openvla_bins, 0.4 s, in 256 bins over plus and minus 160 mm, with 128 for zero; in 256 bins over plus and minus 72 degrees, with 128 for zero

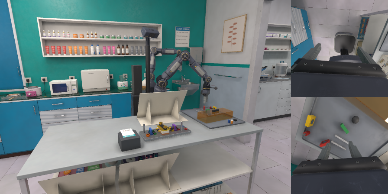R 595 45 1596, 1 97 24, -56 20 -80, 54. L 419 -341 2057, 1 97 23, 26 22 -94, 110. Base. Camera 537, -1 -97 -23

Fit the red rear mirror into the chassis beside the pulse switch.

139 138 182 128 107 123 126 128 128 128 128 128 128 255 128 128 128
